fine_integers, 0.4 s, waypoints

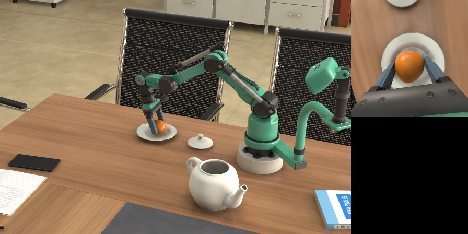R 228 -304 32, -21 23 -95, 72 70 0, 58. Camera 896 1375 951, -36 -82 -44, -92 40 1
22788,-30387,3215,-11090,-26206,-1819,5770

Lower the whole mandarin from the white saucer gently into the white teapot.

23812,-30643,4224,-10068,-30133,-905,5606
